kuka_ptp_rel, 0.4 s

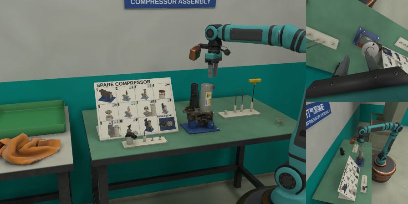R joints -17 -9 102 0 88 -11, 539 145 1031, -1 1 -100, -46 89 1, 46. Camera -814 1163 1444, 85 -42 -32, -44 -90 0

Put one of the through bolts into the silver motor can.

PTP_REL {A1 9.49, A2 1.28, A3 0.18, A4 -0.28, A5 -1.62, A6 3.28}
GRIP(21.8)
